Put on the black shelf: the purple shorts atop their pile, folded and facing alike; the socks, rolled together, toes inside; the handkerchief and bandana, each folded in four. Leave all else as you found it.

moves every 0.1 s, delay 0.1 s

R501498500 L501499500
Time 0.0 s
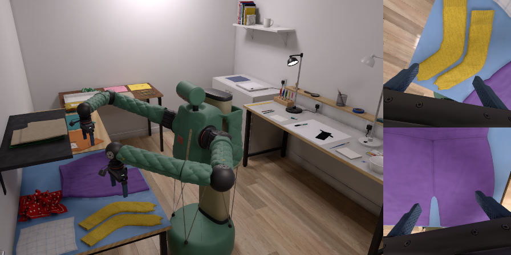C524 R335714686500600500436500576110e343677811 L412718559500600500436500576110e534678530

R504493500499500501500 L502494502500501501500
R509486500498501503500 L502487505499503503500
R514476500497501505500 L503477509497505505500
R518467500496502506500 L504470512497507507500
R521463499495502506500 L504465514497508508500
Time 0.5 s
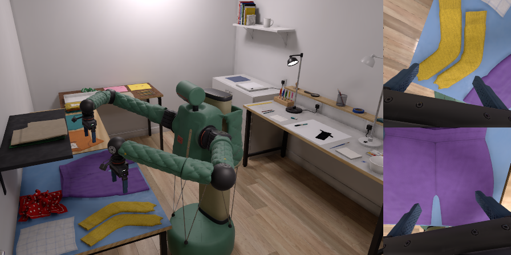C524 R339707686495600497436499577110e344676812 L412711562495600497440499580110e535677530

R521461499495502507500e503485498 L504464514496509508500e504489502
R521462499495502507500 L503464514496509508500e504488502
R521461499495502507500 L503463514497509508500e504489502
R521462499495502507500 L504464515497509508500
R521461500495502507500 L504464515497509508500
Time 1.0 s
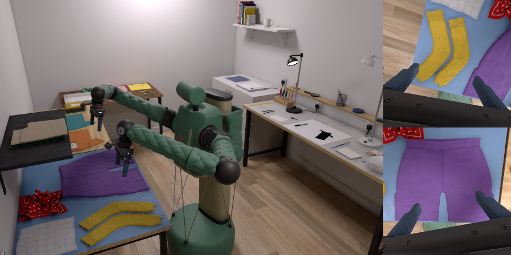C524 R349687686482598488440499580110e346668813 L414692570479598493454497589110e539670532

R522461500495502507500 L503463515497508508500
R521462500495502507500 L503464515496508508500
R521461499495502507500e503481493 L504463515496509509500e503490503
R521462499495502507500e504480493 L504464514497509508500e503490503
R522461500495502507500e504480493 L504463515497508508500e501491503
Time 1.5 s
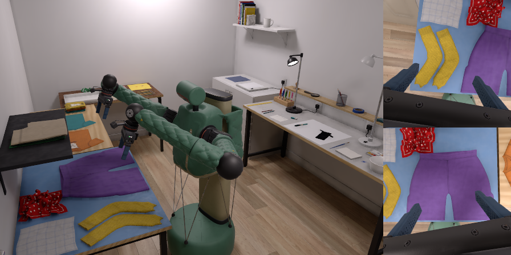C524 R360667686469593479443499582110e348660812 L415673578463593491470498595110e542665533

R521462500495502507500e504481492 L504464515496508508500e500493502
R518466500495502506500 L503468513497508507500e500494502
R514473500496502505500 L502475510498506506500
R509483500498501503500 L502484507499503504500
hold
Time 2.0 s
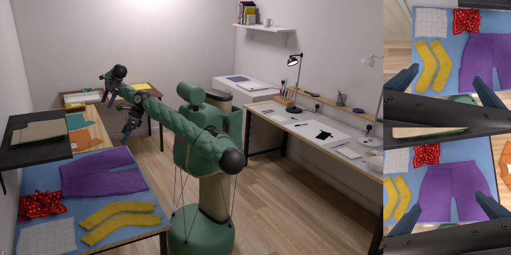C524 R369650686458587473446500584110e351650810 L416657585451587492483500598110e544660535

hold
hold
L501499500
R502498501
R503497501 L503497500
hold
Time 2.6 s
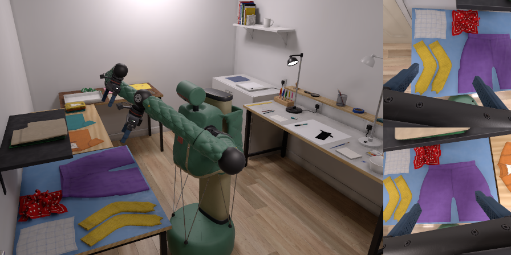C524 R369649686458587473446500584110e351649809 L416657585451587492483500599110e544660535

hold
L501499501
hold
R500498500 L499499501500501500500
R495493498501500499500 L493499502500503500500
R488488495502500497500 L486499505500504501500
